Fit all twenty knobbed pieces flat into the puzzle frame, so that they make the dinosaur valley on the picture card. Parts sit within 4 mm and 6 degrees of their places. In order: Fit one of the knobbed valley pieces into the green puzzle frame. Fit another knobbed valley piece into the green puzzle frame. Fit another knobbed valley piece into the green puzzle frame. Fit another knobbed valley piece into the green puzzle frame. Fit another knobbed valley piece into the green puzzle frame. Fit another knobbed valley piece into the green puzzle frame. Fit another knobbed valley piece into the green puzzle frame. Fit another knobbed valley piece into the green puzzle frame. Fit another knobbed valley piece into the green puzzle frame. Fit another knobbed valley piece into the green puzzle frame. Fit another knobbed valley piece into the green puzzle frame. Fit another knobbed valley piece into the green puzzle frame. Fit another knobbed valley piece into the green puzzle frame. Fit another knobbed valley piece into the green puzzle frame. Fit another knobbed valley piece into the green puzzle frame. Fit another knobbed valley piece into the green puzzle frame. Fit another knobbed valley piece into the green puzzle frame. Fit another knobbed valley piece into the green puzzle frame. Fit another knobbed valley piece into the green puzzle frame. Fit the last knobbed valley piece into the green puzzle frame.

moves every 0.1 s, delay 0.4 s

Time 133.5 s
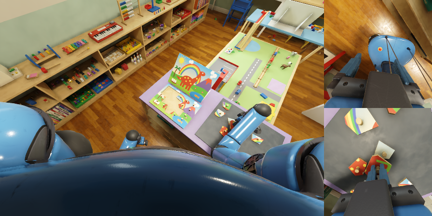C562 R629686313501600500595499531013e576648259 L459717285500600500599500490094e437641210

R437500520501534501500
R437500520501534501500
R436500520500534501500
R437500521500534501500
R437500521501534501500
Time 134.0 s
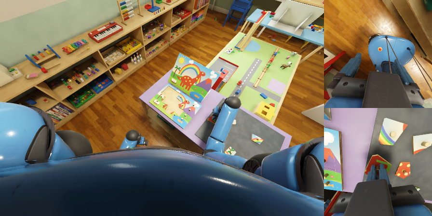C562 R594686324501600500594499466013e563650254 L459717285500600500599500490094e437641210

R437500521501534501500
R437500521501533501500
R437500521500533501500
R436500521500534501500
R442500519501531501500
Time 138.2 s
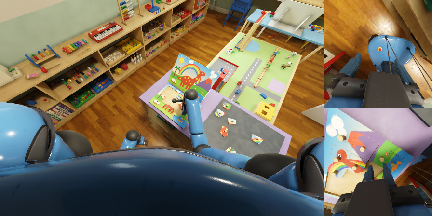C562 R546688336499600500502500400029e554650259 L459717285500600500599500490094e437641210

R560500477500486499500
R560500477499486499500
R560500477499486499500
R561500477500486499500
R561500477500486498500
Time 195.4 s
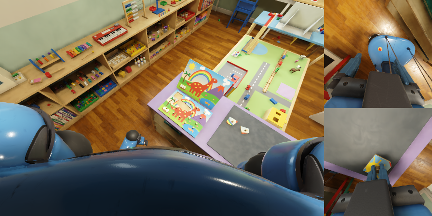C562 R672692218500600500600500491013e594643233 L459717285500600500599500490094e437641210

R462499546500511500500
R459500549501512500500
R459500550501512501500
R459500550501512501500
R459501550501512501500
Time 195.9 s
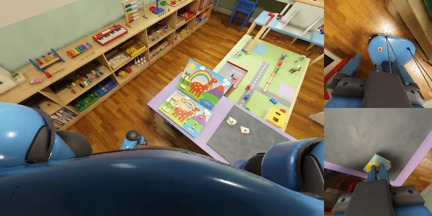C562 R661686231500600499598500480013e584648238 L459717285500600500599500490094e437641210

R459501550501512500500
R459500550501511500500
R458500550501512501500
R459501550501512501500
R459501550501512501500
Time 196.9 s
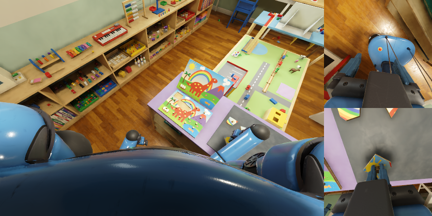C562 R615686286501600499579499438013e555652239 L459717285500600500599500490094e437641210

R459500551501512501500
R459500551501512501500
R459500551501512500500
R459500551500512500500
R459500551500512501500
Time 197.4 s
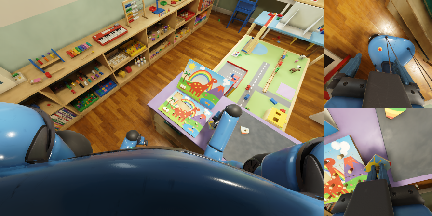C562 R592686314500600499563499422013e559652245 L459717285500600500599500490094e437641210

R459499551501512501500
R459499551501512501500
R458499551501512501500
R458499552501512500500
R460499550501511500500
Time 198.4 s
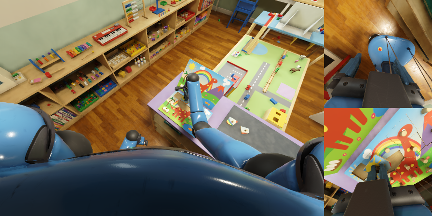C562 R547687368501600499522499402013e553637290 L459717285500600500599500490094e437641210

R498499504
hold
hold
hold
R500507500
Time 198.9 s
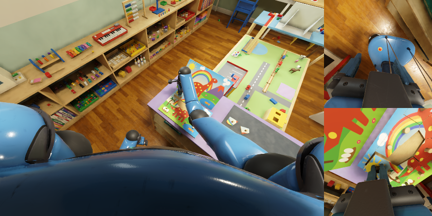C562 R538687380500600500513500401013e548629301 L459717285500600500599500490094e437641210

R499515500
R499514499
R500509500
R500505500
hold
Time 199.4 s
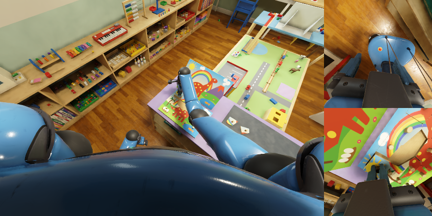C562 R537689380500600500513500401013e548628301 L459717285500600500599500490094e437641210

hold
hold
hold
R500500500
hold
R500501500
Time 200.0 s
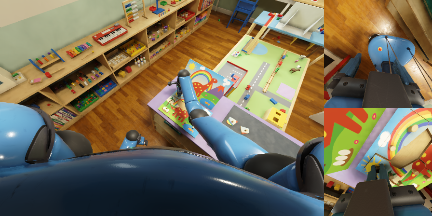C562 R537693380500600500513500401013e548628301 L459717285500600500599500490094e437641210

R500502500
R500502500
R500503500
R500505500
R500505500
R500504500
hold
R499501501
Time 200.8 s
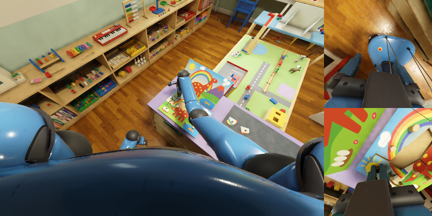C562 R537694380500600500513500401013e548628301 L459717285500600500599500490094e437641210

hold
hold
R500500501501500501516
hold
hold
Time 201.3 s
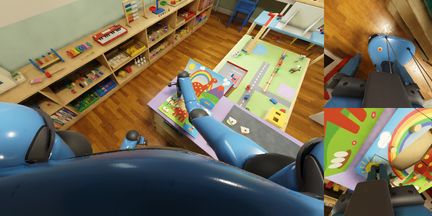C562 R537696380501600499513499401013e548628301 L459717285500600500599500490094e437641210

R499500501500500500500
R500500500
hold
R500495499
R500487499
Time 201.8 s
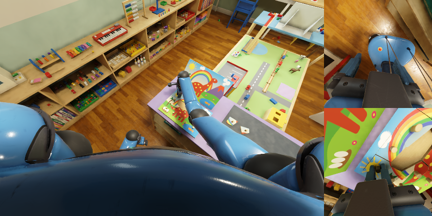C562 R537696380500600500513500401027e548628301 L459717285500600500599500490094e437641210

R502483498500499500500
R507485495500498500500
R516491488500496500500
R526496480500493500500
R537499472500490500500
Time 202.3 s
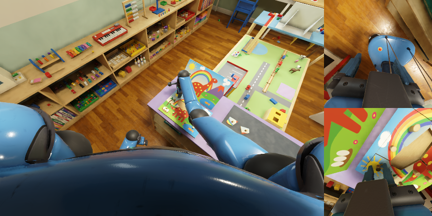C562 R537693380500600500513500401029e548628301 L459717285500600500599500490094e437641210

R547500466500487500500
R552501463499486500500
R554501462499485500500
R555501462499485499500
R555500462499485499500
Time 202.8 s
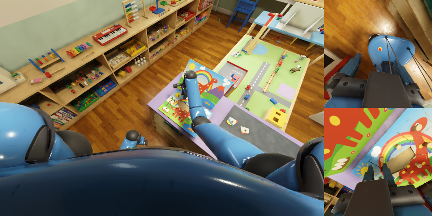C562 R549688371500600501524501403029e554636291 L459717285500600500599500490094e437641210

R555500463500485499500
R555501463500485500500
R555500464499486500500
R556500465499486499500
R556501465500485499500
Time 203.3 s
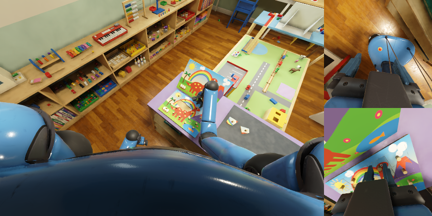C562 R578688351499600500551500414029e563645274 L459717285500600500599500490094e437641210

R557500465500485499500
R557500465499485499500
R557500466499485499500
R558500467499485499500
R559500467500485499500
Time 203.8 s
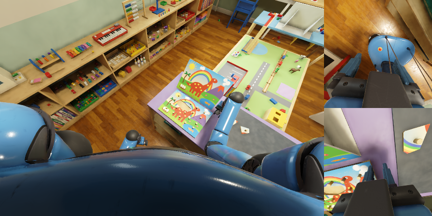C562 R609689331499600501573501431029e570648263 L459717285500600500599500490094e437641210

R552500471500487499500
R542500477499490499500
R530500484499493499500
R518499491500496499500
R509499496500498500500
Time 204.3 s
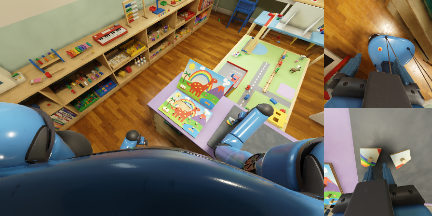C562 R640689312499600501589501455029e581646261 L459717285500600500599500490094e437641210

hold
hold
R500500500500500499500
hold
hold
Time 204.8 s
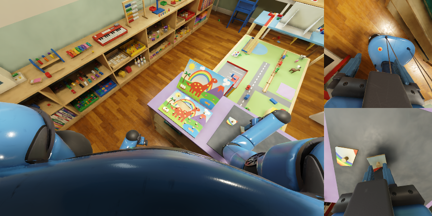C562 R655689304499600500594501466029e589643261 L459717285500600500599500490094e437641210

R500508500
R499517500
R499516500
R500511500
R500505500
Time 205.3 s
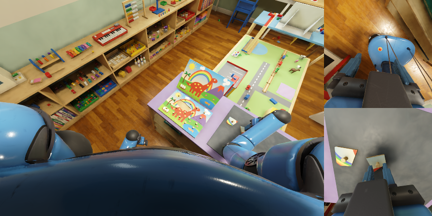C562 R655689304500600500594500466029e589643261 L459717285500600500599500490094e437641210

hold
hold
R500500500500500500472
hold
hold
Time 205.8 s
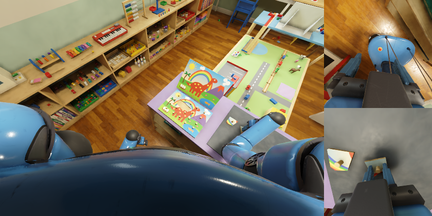C562 R655695304500600500594500466029e588644261 L459717285500600500599500490094e437641210

hold
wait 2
R500495500
R500488500
R497483501
R492481503500501500500
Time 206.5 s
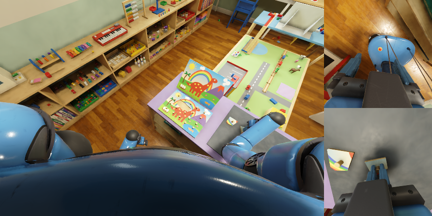C562 R655696304500600500594500466013e588644261 L459717285500600500599500490094e437641210

R482485508500503500500
R470491514500504500500
R458496519500506501500
R447499524500507501500
R441500526500508500500
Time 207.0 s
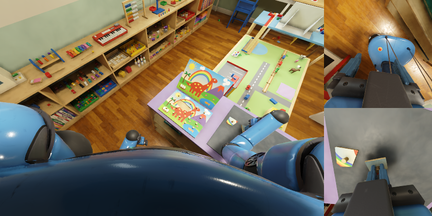C562 R653689305500600500594500466013e587644261 L459717285500600500599500490094e437641210

R439500527500509500500
R439500527500509501500
R440500527500508501500
R440500527501508501500
R440500527501509501500
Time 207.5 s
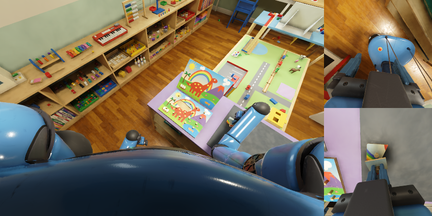C562 R628686316501600500589499455013e575648260 L459717285500600500599500490094e437641210

R440500527500509501500
R440500527500508501500
R440500528501508501500
R439500528501509501500
R445500525500508501500
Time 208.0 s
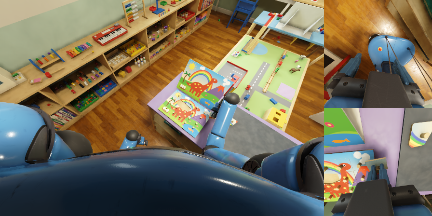C562 R594686331501600500580499440013e564649260 L459717285500600500599500490094e437641210

R455499521500506501500
R468499515501505501500
R480500510
R489500506500501501500
R495499503500501500500
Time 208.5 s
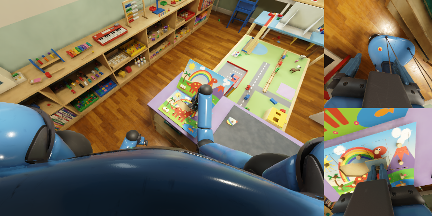C562 R562686345501600499570499428013e558648268 L459717285500600500599500490094e437641210

R498499501
hold
R500500500
hold
hold
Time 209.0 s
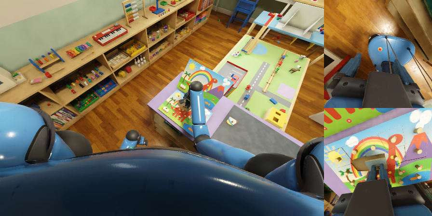C562 R551686350500600500566500425013e555646272 L459717285500600500599500490094e437641210

R500510500
R500519500
R500518499
R500514499
R501510500
R502506500
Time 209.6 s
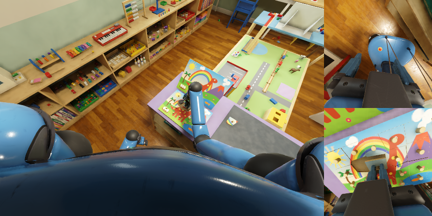C562 R551689350500600500566500425013e555646272 L459717285500600500599500490094e437641210

R502503500
R501502499
hold
hold
R500500500500500500516
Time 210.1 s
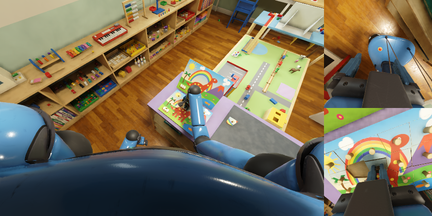C562 R551696350500600500566500425013e555647271 L459717285500600500599500490094e437641210

hold
hold
hold
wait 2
R500498500
R500490500
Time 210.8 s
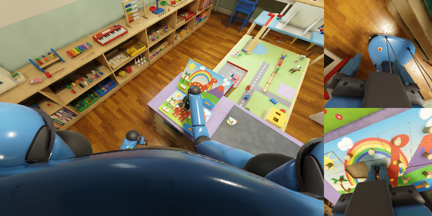C562 R552696350500600500566500425021e555647271 L459717285500600500599500490094e437641210

R501483500
R505483498500498500500
R512487496500496500500
R523493492499492500500
R534498488499487500500
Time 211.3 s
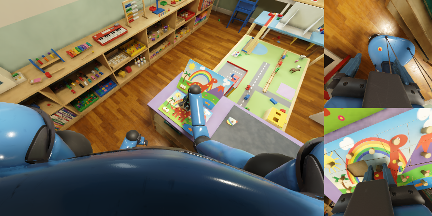C562 R552693350500600500566500425029e555647271 L459717285500600500599500490094e437641210

R545500484500483500500
R554500481500480500500
R557500480500479500500
R557500480500478499500
R557500480500478499500
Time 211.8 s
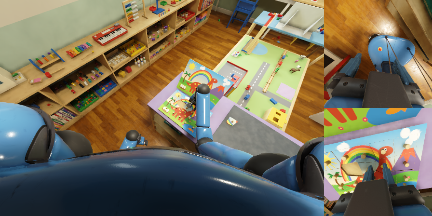C562 R564689346500600500577500437029e558647269 L459717285500600500599500490094e437641210

R557500480500479499500
R558500480500479499500
R558500481499478499500
R558500481499478499500
R556500481500480499500
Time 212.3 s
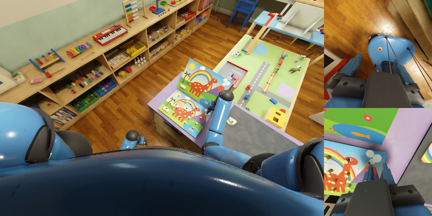C562 R596689335499600500596501473029e565649263 L459717285500600500599500490094e437641210

R546499484500483499500
R535499488500487499500
R522500493500492499500
R512500496500495499500
R505499498
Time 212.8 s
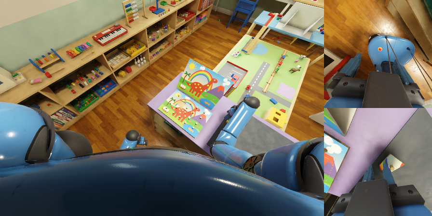C562 R627689324499600500599501513029e575647264 L459717285500600500599500490094e437641210

hold
hold
hold
R500509500
R499517500
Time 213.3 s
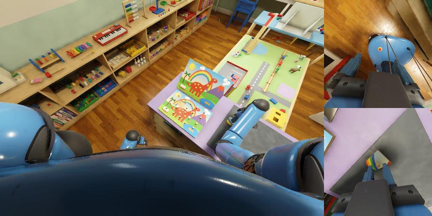C562 R636689321500600500597500524029e580645265 L459717285500600500599500490094e437641210

R499516500
R500510501
R500505500
R500501500
hold
hold
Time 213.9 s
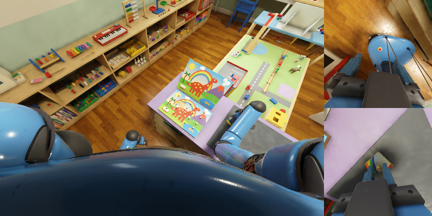C562 R635694321500600500597500524029e580646264 L459717285500600500599500490094e437641210

R500500500500500500472
hold
hold
hold
hold
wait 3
